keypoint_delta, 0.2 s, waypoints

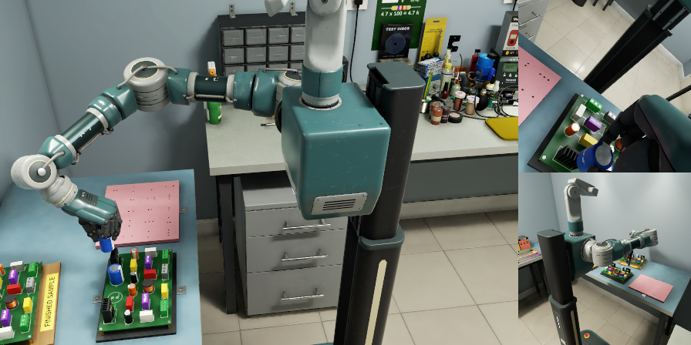R -349 771 874, 0 100 0, 99 0 14, 13, tips 15 27 124, 15 65 125, 6 44 63, -10 41 57, -21 41 52. Base. Camera 885, 0 56 83, 100 0 0

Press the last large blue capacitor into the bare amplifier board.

R519504439512499500487499496t504537483i507465483m500500499r499500500l500500500 B500500500
